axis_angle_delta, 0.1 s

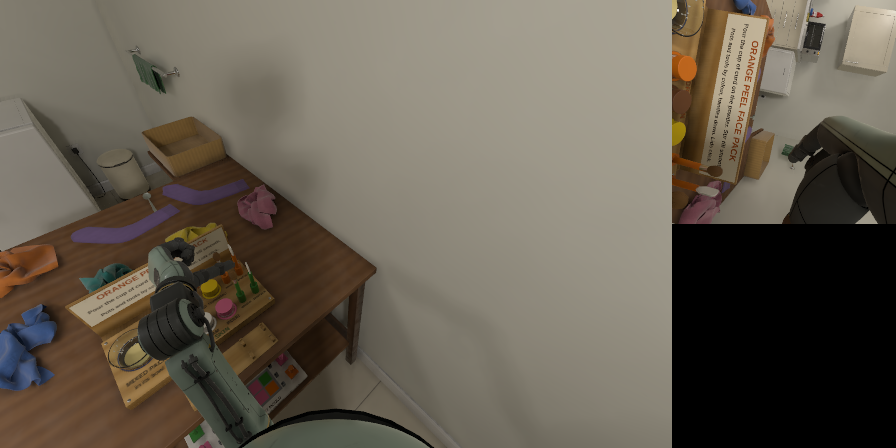R 547 312 287, 86 -23 -45, 30 95 9, 83, tips 20 -13 147, 20 125 148, 8 52 89, -13 48 79. Base. Head 0 44. Camera 112 0 814, 72 0 -70, 0 -100 0

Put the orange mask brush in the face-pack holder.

done
